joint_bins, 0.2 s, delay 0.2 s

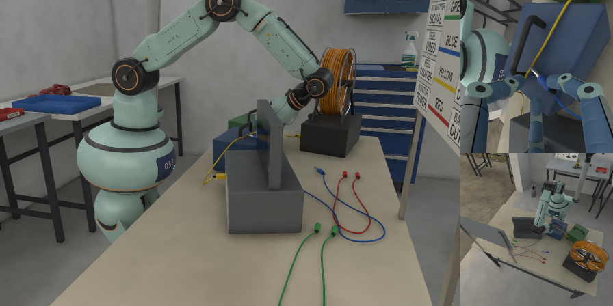R joints 1 43 85 15 92 14, 390 56 159, -70 28 -66, 62 -24 -75, 32, tips 0 -24 147, 21 12 147, -21 12 147. Torso joints 297. Base. Camera 605 -1088 493, -25 90 -34, 96 27 0

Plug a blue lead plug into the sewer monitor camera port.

128 130 130 128 124 127 58 128 128 128 128 128 128 128 128 128 128 128 128 128
